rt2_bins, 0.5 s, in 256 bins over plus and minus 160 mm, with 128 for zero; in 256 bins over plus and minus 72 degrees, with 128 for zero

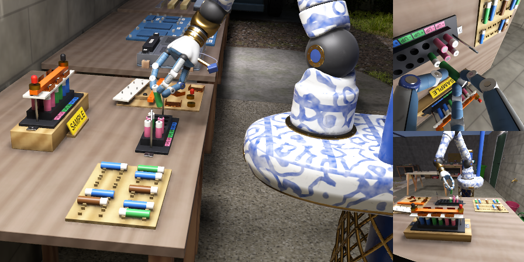R 454 -150 146, 48 50 -72, 50 52 70, 22, tips 0 -29 146, 13 4 150, -14 4 150. Base. Camera 269 1100 557, 6 -92 -39, -99 -9 5

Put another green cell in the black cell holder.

0 120 122 90 134 122 133 243 128 128 128 128 128 128 128 128 128 128 128 128
